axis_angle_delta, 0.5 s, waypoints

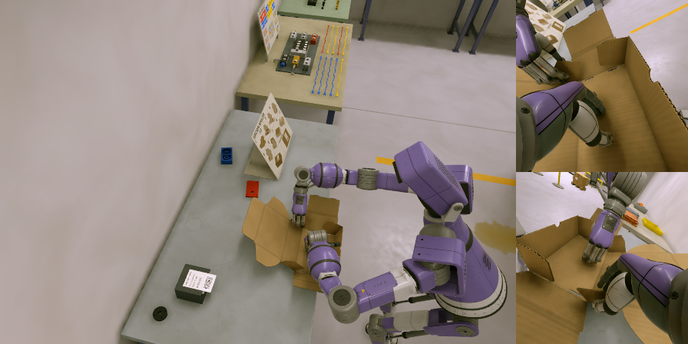R 578 -28 845, -10 -2 -99, -21 98 0, 25, tips 15 27 125, 21 67 125, 4 67 126, -13 67 121. L 467 97 803, -15 15 -98, -47 86 20, 43, tips 15 -18 125, 21 -76 125, 4 -76 125, -12 -77 121. Base. Camera 327 1020 2202, 30 -64 -71, -90 -44 2

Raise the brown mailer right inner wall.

right position: 0.1 0.0 -0.1; rotation: 0.12 -0.45 -0.88 0.4; gripper: 1.3; thumb: 0.0 0.7 0.0; index: 0.0 -0.5 0.0; middle: 0.0 -0.7 0.0; ring: 0.0 -0.4 0.0
left position: -0.2 0.3 -1.0; rotation: 0.47 0.87 -0.11 1.1; gripper: 5.1; thumb: -0.1 0.0 0.0; index: 0.0 -0.1 0.0; middle: 0.0 -1.4 0.5; ring: 0.0 0.0 0.0
base: 0.0 0.0 0.0
